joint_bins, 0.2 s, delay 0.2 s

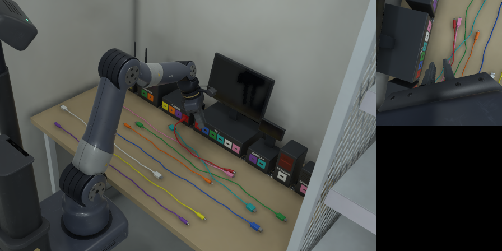R joints -3 31 78 -22 62 71, 570 -44 937, 19 -32 -93, -86 -51 0, 21. Torso joints 401. Base. Camera -528 -834 1969, 62 48 -61, 66 -75 8

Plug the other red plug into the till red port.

132 133 128 126 126 135 49 128 128 128 128
